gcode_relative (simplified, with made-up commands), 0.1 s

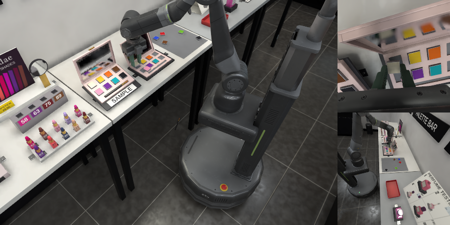R 538 96 906, 0 0 -100, -40 -92 0, 28. Camera -49 921 1708, 28 -58 -77, -89 -45 1

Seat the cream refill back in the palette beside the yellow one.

G91 G1 X0.2 Y-1.9 Z-0.3 A0.0 B0.0 C2.7 S26.0
